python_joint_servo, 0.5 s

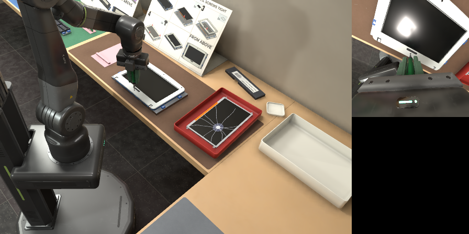R joints -55 10 112 1 57 -21, 289 217 83, 0 2 -100, 97 -25 0, 17. Torso joints 348. Base. Camera 370 -765 900, 7 69 -72, 100 -4 5
arm.servo_j([-0.956, 0.177, 1.953, 0.013, 0.991, -0.366])
arm.gripper.move(0.017)
torso.move(0.348)
base.move(0.000, 0.000, 0.000)

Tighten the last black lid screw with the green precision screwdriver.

arm.servo_j([-0.951, 0.181, 1.946, 0.021, 1.005, -1.532])
arm.gripper.move(0.000)
